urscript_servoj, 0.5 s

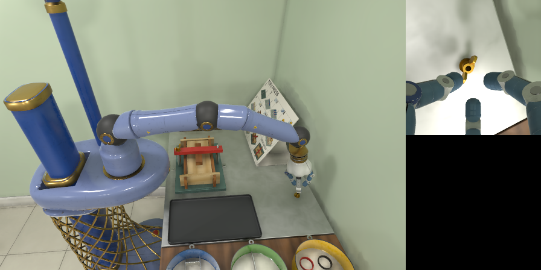R joints 12 71 16 44 -18 54 54, 752 -81 70, 22 -3 -97, 58 -80 16, 26, tips 0 -21 147, 18 11 147, -18 10 146. Torso joints 575. Base. Camera 337 -696 817, 4 80 -60, 100 -7 -2
servoj([0.2114, 1.2432, 0.2732, 0.7596, -0.3203, 0.9414, 0.9467])
rq_move(208)
set_thumb([0.000, -0.021, 0.147])
set_index([0.018, 0.011, 0.147])
set_middle([-0.018, 0.010, 0.146])
set_torso([0.575])
set_base([0.000, 0.000, 0.0000])

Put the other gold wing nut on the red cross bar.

servoj([0.2048, 1.2967, 0.2690, 0.7183, -0.3272, 0.9119, 0.9219])
rq_move(207)
set_index([0.019, 0.011, 0.147])
set_middle([-0.019, 0.010, 0.147])
